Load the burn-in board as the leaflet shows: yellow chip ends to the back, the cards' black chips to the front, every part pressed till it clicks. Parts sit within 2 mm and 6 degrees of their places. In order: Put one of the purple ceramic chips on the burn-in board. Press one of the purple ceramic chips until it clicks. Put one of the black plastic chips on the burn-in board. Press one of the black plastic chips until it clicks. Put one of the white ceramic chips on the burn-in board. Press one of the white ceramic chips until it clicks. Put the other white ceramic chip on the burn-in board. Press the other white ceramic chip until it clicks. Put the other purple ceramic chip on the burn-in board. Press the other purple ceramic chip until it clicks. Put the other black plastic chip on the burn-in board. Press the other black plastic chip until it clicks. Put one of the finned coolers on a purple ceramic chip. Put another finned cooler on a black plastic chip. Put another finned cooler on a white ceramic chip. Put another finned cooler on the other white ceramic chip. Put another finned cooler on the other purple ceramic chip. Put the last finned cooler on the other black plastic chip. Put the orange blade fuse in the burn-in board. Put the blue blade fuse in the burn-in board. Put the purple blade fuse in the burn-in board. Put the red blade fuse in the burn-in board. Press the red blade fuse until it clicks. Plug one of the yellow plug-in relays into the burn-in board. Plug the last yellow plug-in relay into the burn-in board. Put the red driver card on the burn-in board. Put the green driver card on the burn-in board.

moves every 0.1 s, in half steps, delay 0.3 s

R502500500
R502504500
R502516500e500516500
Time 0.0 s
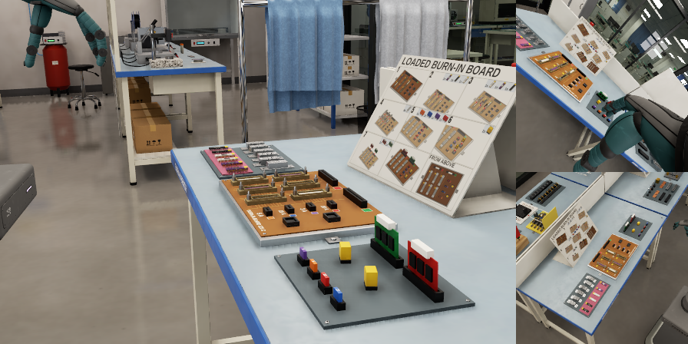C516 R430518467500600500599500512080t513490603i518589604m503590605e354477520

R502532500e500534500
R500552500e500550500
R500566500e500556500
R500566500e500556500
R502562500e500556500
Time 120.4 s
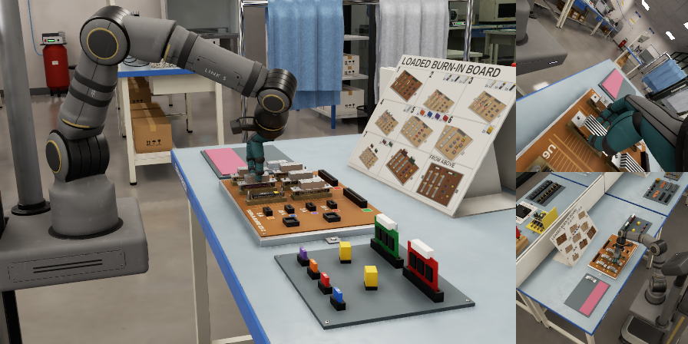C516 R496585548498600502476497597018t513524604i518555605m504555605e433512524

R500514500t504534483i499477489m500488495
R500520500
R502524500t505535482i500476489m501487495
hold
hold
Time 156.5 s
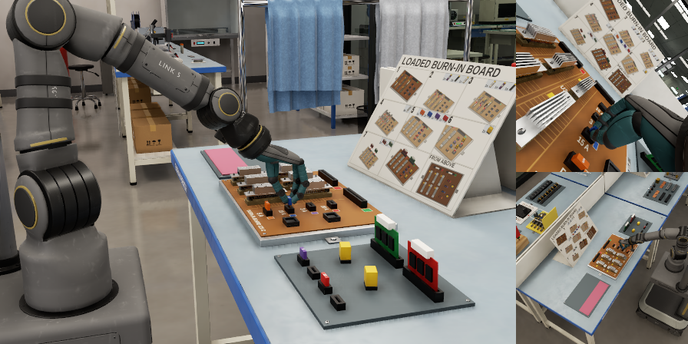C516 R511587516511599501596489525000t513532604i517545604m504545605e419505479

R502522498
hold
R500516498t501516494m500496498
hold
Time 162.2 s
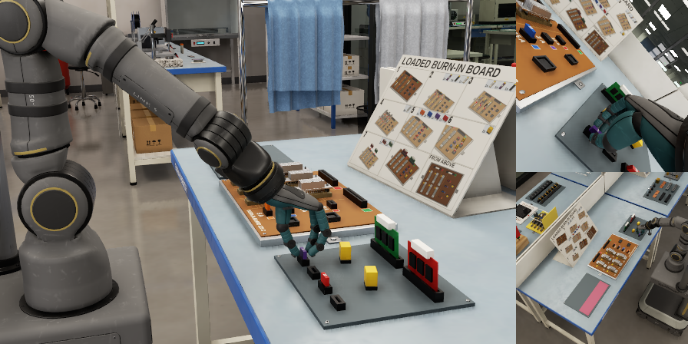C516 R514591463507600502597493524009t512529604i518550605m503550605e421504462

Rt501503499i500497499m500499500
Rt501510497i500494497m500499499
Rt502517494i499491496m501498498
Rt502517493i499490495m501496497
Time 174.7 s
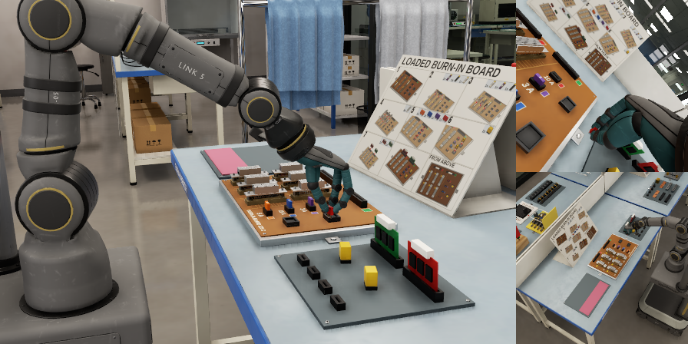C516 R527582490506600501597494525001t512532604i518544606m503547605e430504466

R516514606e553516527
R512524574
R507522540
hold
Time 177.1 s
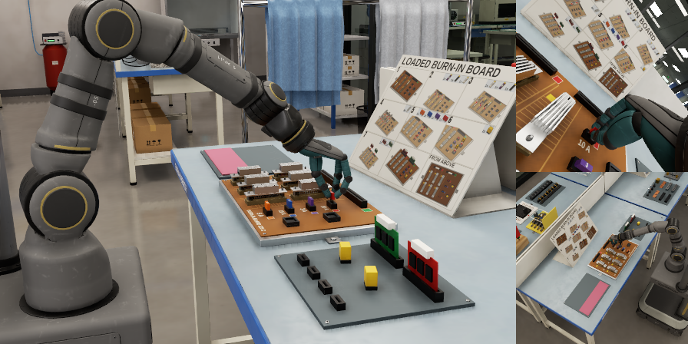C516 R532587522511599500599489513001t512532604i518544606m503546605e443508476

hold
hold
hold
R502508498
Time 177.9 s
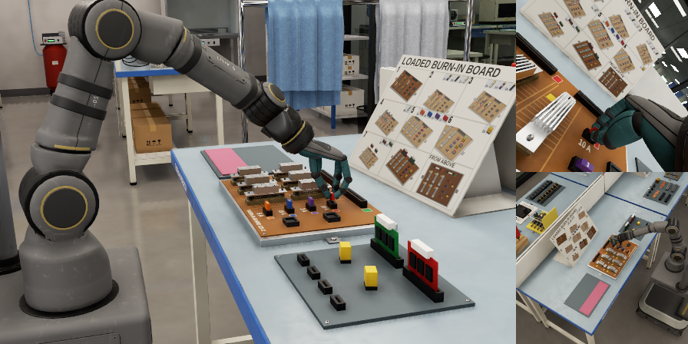C516 R532587522511599500599489513001t513532604i518544606m504546605e443508476

R500524498
hold
R502518496
hold
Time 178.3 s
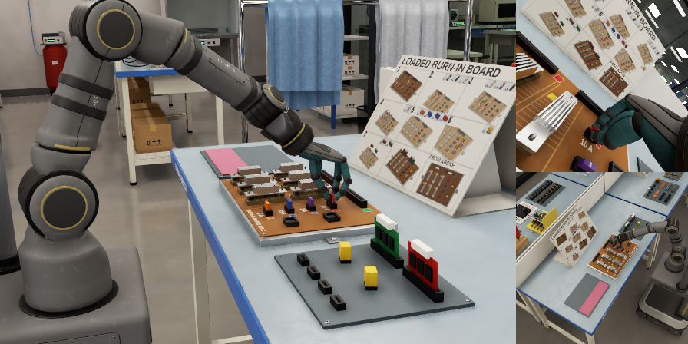C516 R531588522512599500599489513000t512532604i518544606m504546604e443508477

hold
hold
R502508498
R502500498t503512496i499491497m500496499
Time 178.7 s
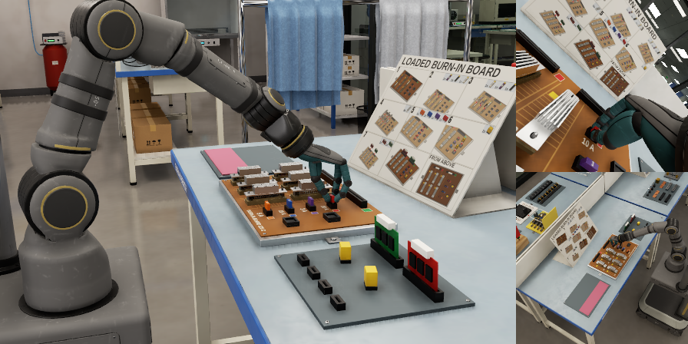C516 R531589522512599500599488513000t512532604i518544606m504546605e444508477

Rt501504499i500497499m500499500
R502500498t500499500i500501500m500500499
Rt500499500m500501500
Rt500498500i500502500m500502500
Rt500498500i500502500m500503500
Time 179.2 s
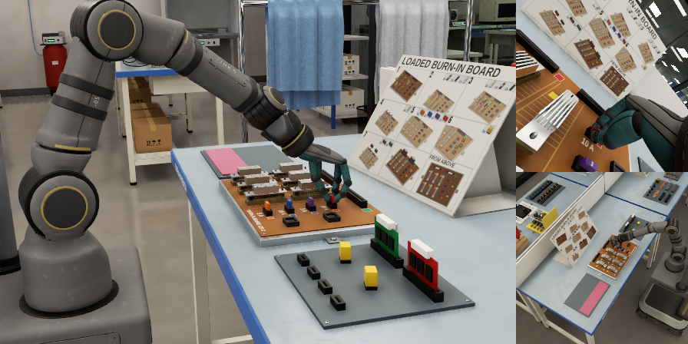C516 R531589522511599500599489513001t513532604i518545606m504547605e444508477

Rt500496500i500504500m500504500
Rm500502500
Rt500498500i500503500
Ri500504500
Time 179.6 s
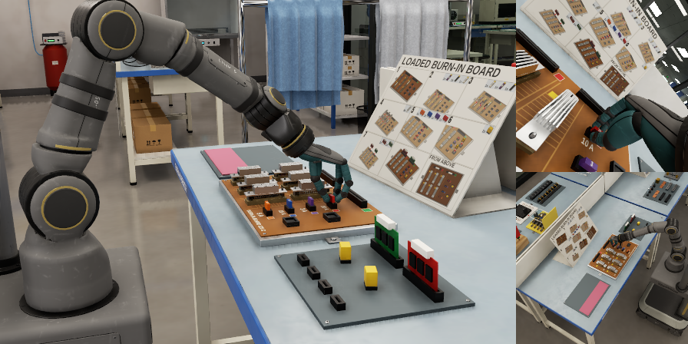C516 R532589522511599500599489513006t512529604i518547606m504549605e444508477

Ri500503499m500501500
hold
hold
hold
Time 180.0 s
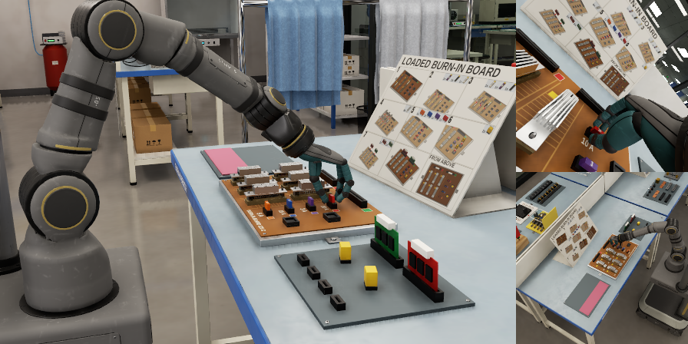C516 R532589522511599500599489513012t512526604i518550606m504551605e444508477

hold
R500484500
R498470498
R488468496
R476482495
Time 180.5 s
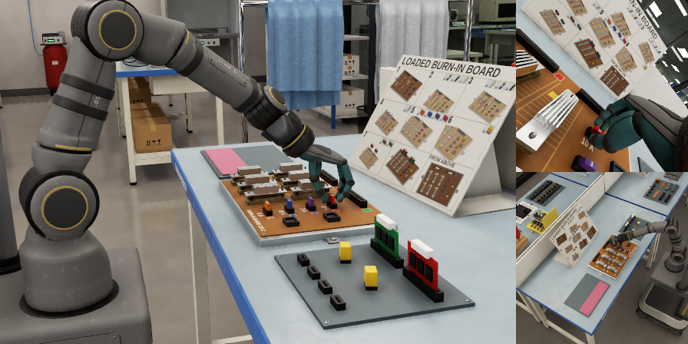C516 R532589522511599500599489513013t512526604i518552605m504552605e444508477

R476500495
R484512496
R496520498
R502520500
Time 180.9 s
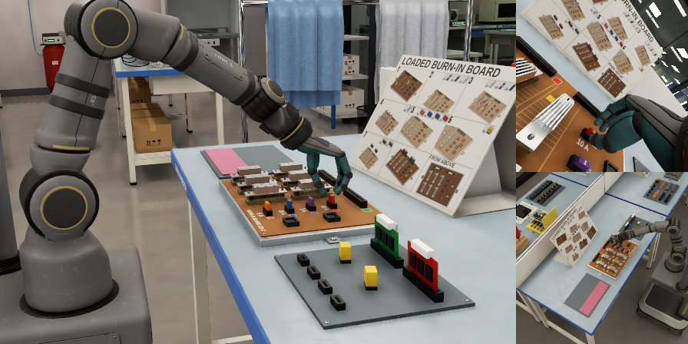C516 R530585522511599500599489513013t512526604i518553605m504552605e441507475

hold
R502518498i500500501
Rm499502502
hold
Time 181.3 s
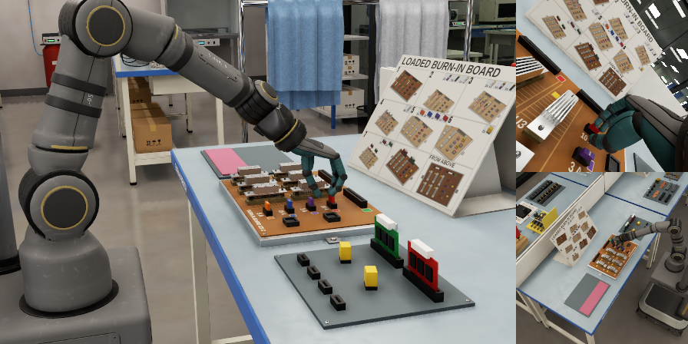C516 R528586521512599500598488513013t512526604i518552605m504551604e440507475

hold
hold
Rm500503502
hold
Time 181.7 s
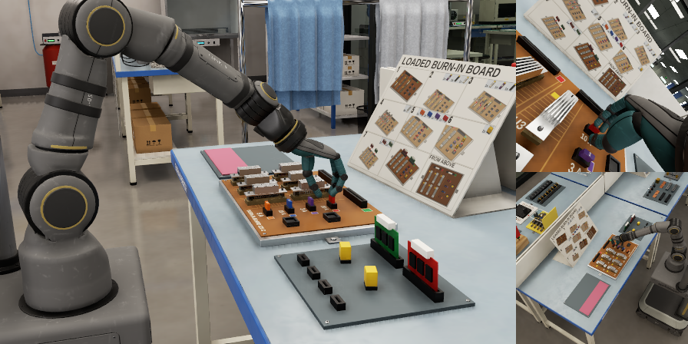C516 R528586521512599501598488513012t512526604i518552605m503551605e440507475

hold
R500506498
R498494496t500497500i500504500m500507502
R498478488500502504500t500494500i500508500m500511502
R501462474500504504500i500508500m500512501
R503460442500508504500i500504500m500504500
R504470410500512506500i500499500m500498499
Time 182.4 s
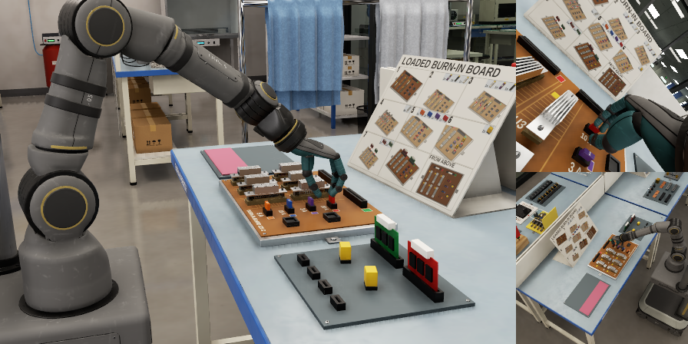C516 R528586521512599500598488513014t512526604i518553606m503552605e440507475

R506486384500514508500i500498500
R505494370500516508500
R507498366500516508500
R507498364500516508500
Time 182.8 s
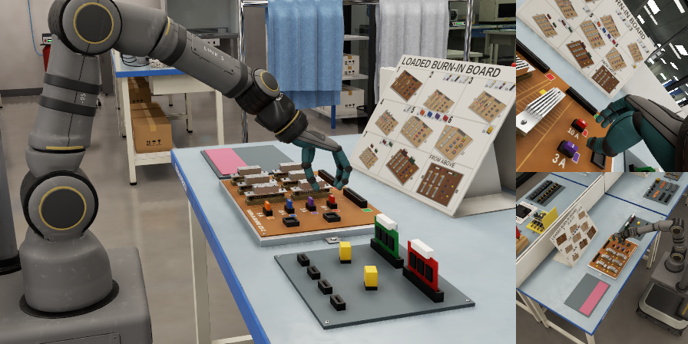C516 R528581514510600500599490509027t512521604i518559606m503561606e436505472

R505500364500516508500
R505500364502516508500
R505504370502516508500
R505510378500514506500
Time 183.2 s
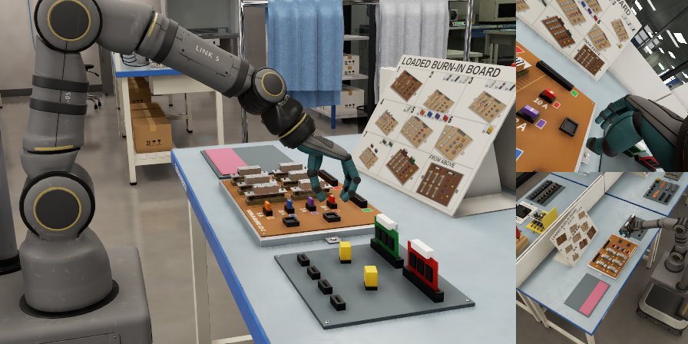C516 R529580494506600500600494501025t512520604i518558606m503559606e432504468

R506522406500510506500
R505530436498508504500
R503526466
hold
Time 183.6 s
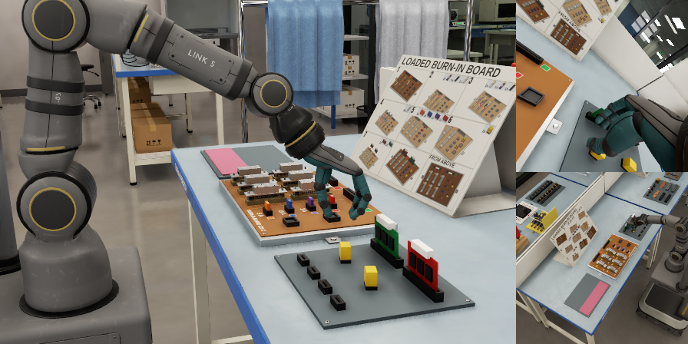C516 R530580473501600501600499492025t512520604i518558606m503559606e431504466

R500506494
hold
hold
hold
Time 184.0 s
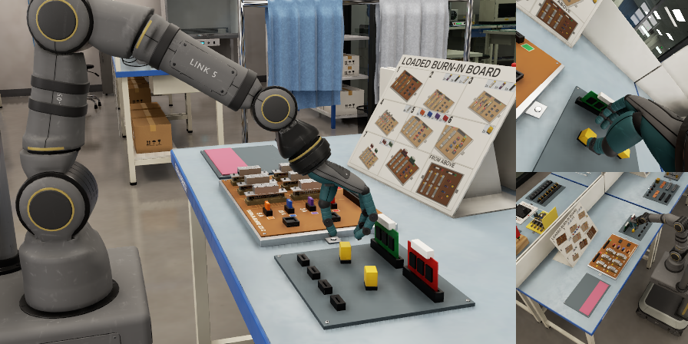C516 R530584465500600500599500489025t512520604i518558606m503559606e433504465

hold
hold
R502500502
hold
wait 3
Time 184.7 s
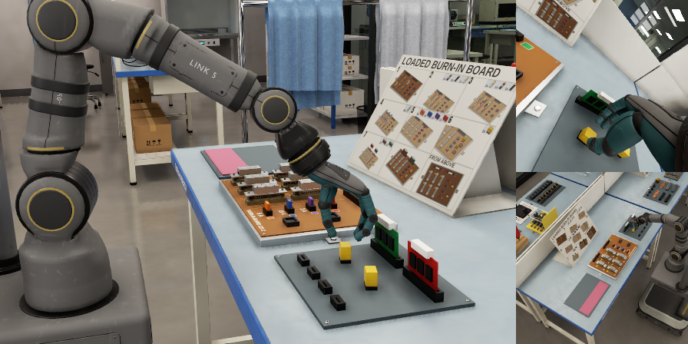C516 R530585465500600500599500489025t512520604i518558606m503559606e433504465

R500508500502490500500
R500514498502482500500
R500524498500482500500
R500528498
R500530498
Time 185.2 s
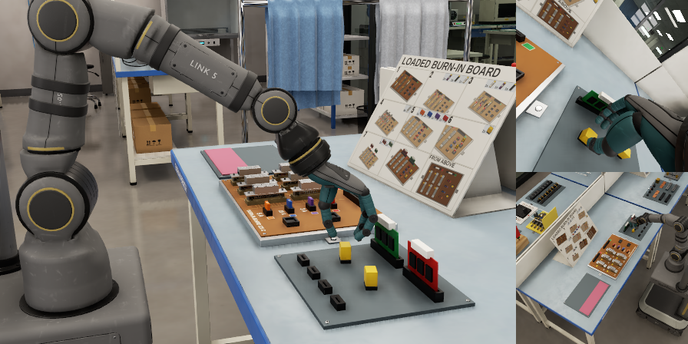C516 R530585465500600500600500491025t512520604i518558606m503559606e433504465

R500528498
hold
R500510500
hold
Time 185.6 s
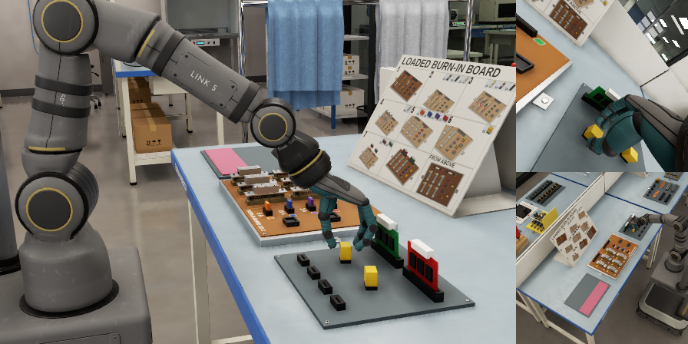C516 R530589465500600500600500497025t512520604i518558606m503559606e435505465

Rt501502500i500496500m500496500
Rt501504500i500494500m500494500
Ri500494500m500494500
Rt500504500i500494500m500494500
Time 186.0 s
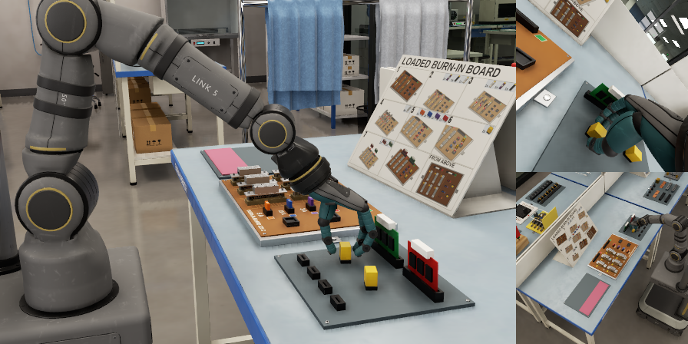C516 R530591465500600500600500497025t512520604i518558606m503559606e436505465

Rt500504500i500494499m500494499
Rt500504500i500494499m500494499
Rt500503499i500497499m500499499
Rt501510497i499495498m500498499
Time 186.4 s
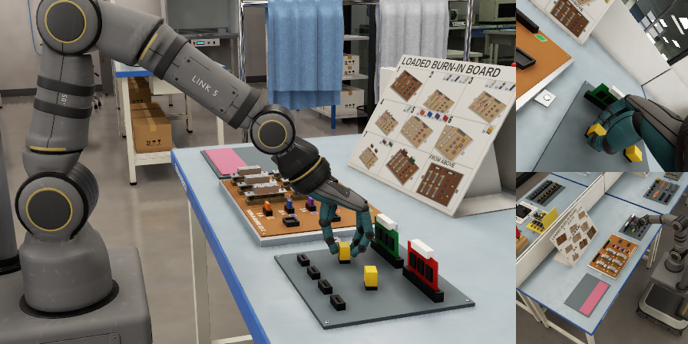C516 R530591465500600500600500497014t513524604i518551606m503552606e436505465

Rt501516495i499491497m500496498
Rt501517494i499490496
R502496502i500489496m501494498
R502476508502496500500i500488496
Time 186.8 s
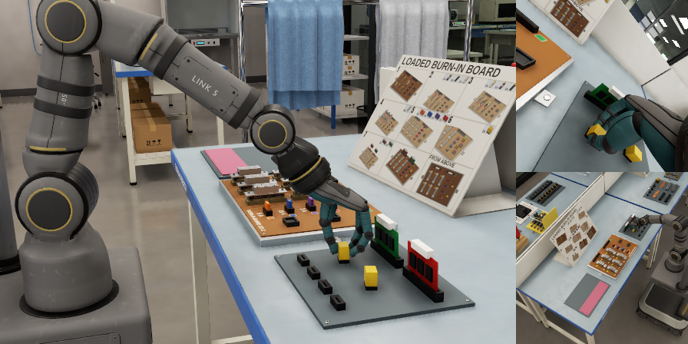C516 R530591465500600500600500497012t513525604i518549605m503550605e436505465

R500456522502494500500
R501442556500486500500m500493497
R500444594500480500500
R501460626500474500500
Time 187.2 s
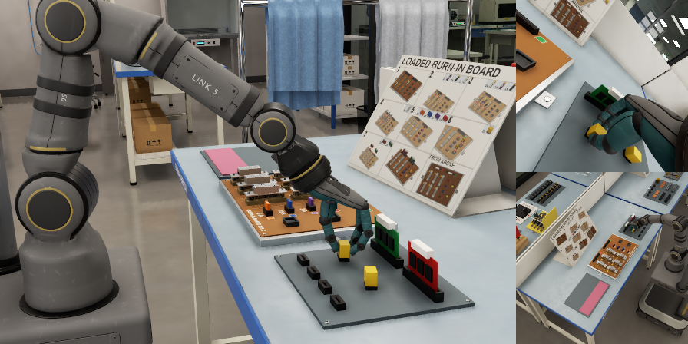C516 R530590465500600500600500498011t513526604i519549606m504550606e436505465

R499476640500472500500
R499494644500472500500
R499506638500474500500
R500516614502480500500
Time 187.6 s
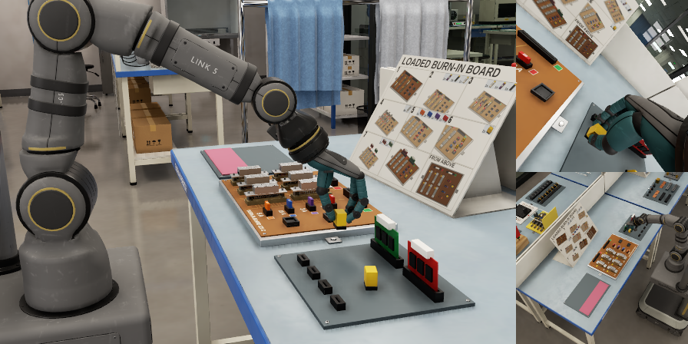C516 R530582480500600500600500509011t513525604i519548606m503550606e432504466

R500522584502486500500
R499518548502492500500t503516495m500494497
R500510522
hold
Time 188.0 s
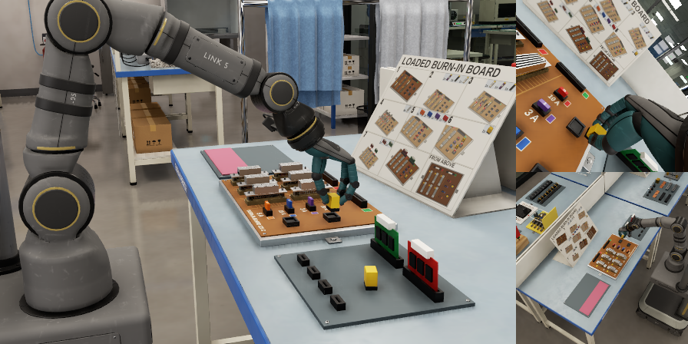C516 R530582500500600500598500522011t513525604i519548606m503550606e436505469

hold
hold
hold
hold
hold
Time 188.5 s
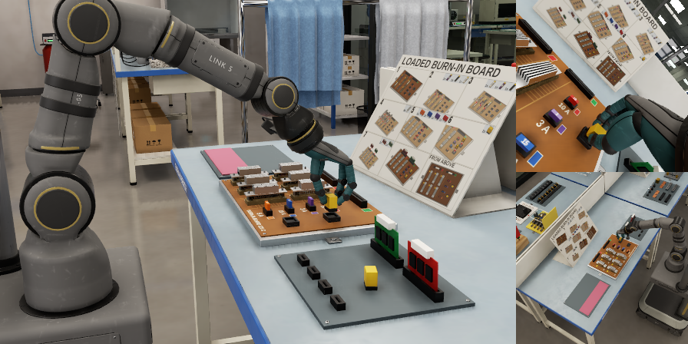C516 R530584505500600500597500524011t513525604i519548606m503549605e438505470

R500500498
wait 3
R500504498502500490500
R500510498504500484500
R500516498504500484500
R500518498504500490500
R500514500
hold
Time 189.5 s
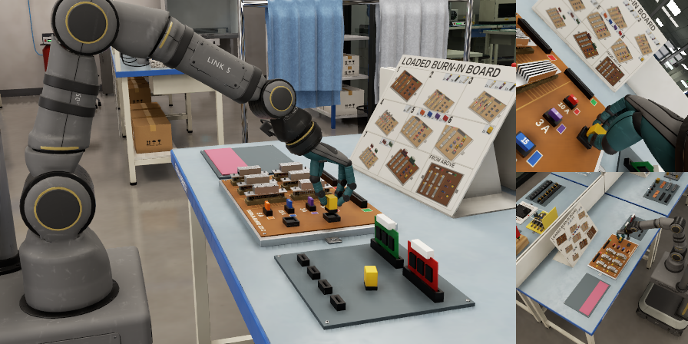C516 R530585504503600501597496524011t513525604i519548606m503549605e437505470

hold
hold
R500512498t501520493i498486494m501494497
R500522498t503531485i498479489m501490495
